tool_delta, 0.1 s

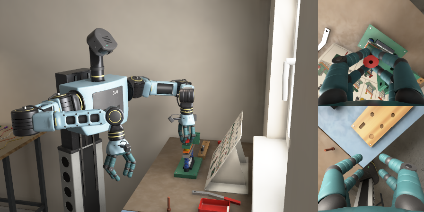R -150 590 1218, 9 98 -15, -84 -1 -54, 31, tips 19 -24 131, 19 24 131, -19 24 131, -19 -24 131. L 120 619 1642, -1 100 0, -31 0 95, 2, tips 19 9 129, 19 -9 129, -19 -10 129, -19 9 129. Base. Camera 1581, 0 26 96, 100 2 0

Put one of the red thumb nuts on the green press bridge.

R500500500500500500501t500500500i500500500m500500500r500500500 L500500499500500498499t500499500i500501500m501500500r501500500 B500500500
